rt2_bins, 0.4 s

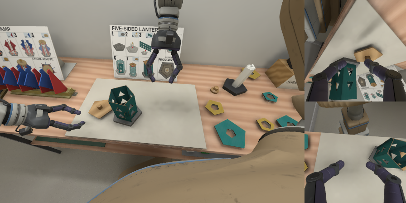R 364 -161 204, -43 23 -87, 41 91 3, 48, tips 0 -32 146, 0 32 146. L 385 180 87, 16 -59 -79, 96 27 0, 39, tips 0 28 146, 0 -27 147. Base. Head -20 54. Camera 93 -24 482, 55 -20 -81, -34 -94 0

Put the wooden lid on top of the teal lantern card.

0 128 128 128 128 128 128 159 128 128 128 128 128 128 148 118 133 124 127 125 177 128 128 128 128 128 128 128 128 128 128 128
